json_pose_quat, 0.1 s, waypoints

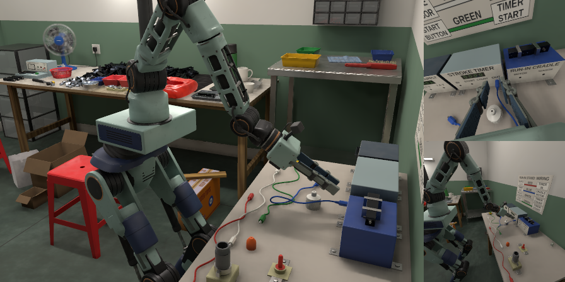R 637 30 870, 79 26 -56, 31 -95 0, 30. Camera 906 -905 1359, -53 77 -36, 83 56 -2
{"arm": {"position": [0.637, 0.030, 0.870], "rotation": [0.074, -0.872, -0.141, -0.462], "gripper": 0.030}}

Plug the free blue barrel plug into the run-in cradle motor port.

{"arm": {"position": [0.617, 0.041, 0.880], "rotation": [0.115, -0.846, -0.202, -0.479]}}
